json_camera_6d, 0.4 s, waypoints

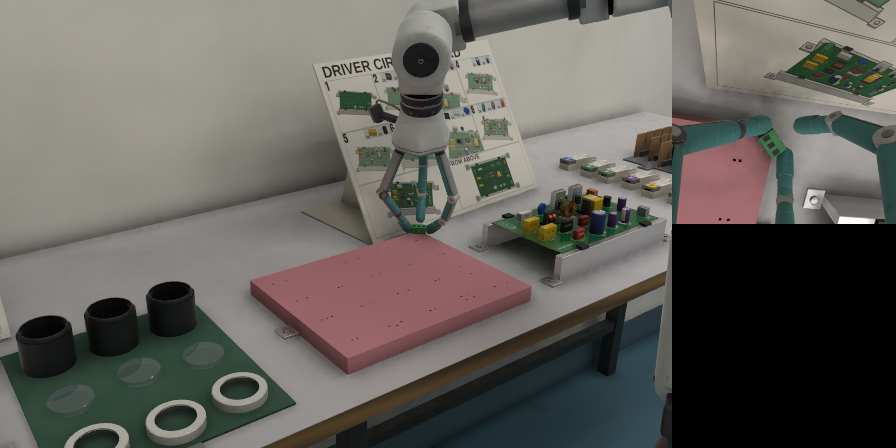R 132 -2 1112, 6 79 61, 94 -25 23, 23, tips 0 -19 200, 14 8 199, -16 10 199. Base. Camera 457, 0 -92 -38
{"arm": {"position": [0.132, -0.002, 1.112], "rotation": [-0.334, -0.558, 0.759, 0.941, -0.247, 0.233], "gripper": 0.023, "thumb": [0.000, -0.019, 0.200], "index": [0.014, 0.008, 0.199], "middle": [-0.016, 0.010, 0.199]}, "base": [0.000, 0.000, 0.000]}

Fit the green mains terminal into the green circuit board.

{"arm": {"position": [0.156, -0.007, 1.094], "rotation": [-0.081, -0.634, 0.769, 0.971, -0.225, -0.083], "gripper": 0.021, "thumb": [0.000, -0.018, 0.198], "index": [0.014, 0.009, 0.198], "middle": [-0.015, 0.008, 0.198]}, "base": [0.000, 0.000, 0.000]}
